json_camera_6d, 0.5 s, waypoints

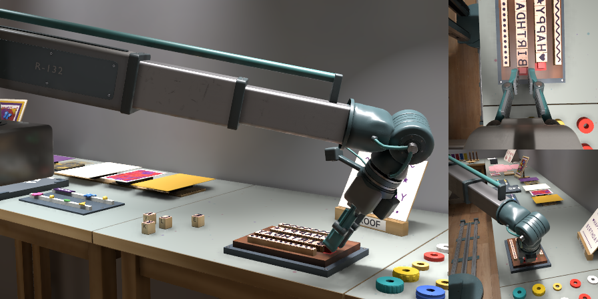R 196 157 1157, -43 78 46, 61 -12 78, 17. Base. Camera 381, 0 -99 -15
{"arm": {"position": [0.196, 0.157, 1.157], "rotation": [-0.664, -0.616, 0.423, 0.612, -0.123, 0.781], "gripper": 0.017}, "base": [0.000, 0.000, 0.000]}

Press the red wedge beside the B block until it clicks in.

{"arm": {"position": [0.191, 0.152, 1.158], "rotation": [-0.790, -0.100, 0.605, 0.613, -0.124, 0.780], "gripper": 0.000}, "base": [0.000, 0.000, 0.000]}
